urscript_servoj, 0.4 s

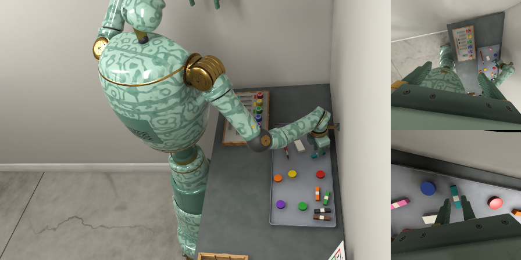R joints -9 33 20 76 64 -95 46, 253 -552 39, 0 1 -100, -67 -75 0, 26. L joints 135 2 -95 78 -87 118 -143, 345 -48 637, 0 0 -100, 0 -100 0, 110. Torso joints 522. Base. Camera -741 -917 1390, 48 51 -72, 53 -82 -23
servoj([-0.1628, 0.5801, 0.3467, 1.3222, 1.1207, -1.6523, 0.7944]) # right
rq_move(196) # right
servoj([2.3475, 0.0372, -1.6539, 1.3642, -1.5184, 2.0646, -2.5022]) # left
rq_move(0) # left
set_torso([0.522])
set_base([0.000, 0.000, 0.0000])

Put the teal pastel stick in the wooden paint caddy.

servoj([-0.1407, 0.5736, 0.3246, 1.2610, 1.0912, -1.5942, 0.7365]) # right
servoj([2.3476, 0.0377, -1.6537, 1.3650, -1.5184, 2.0645, -2.5018]) # left
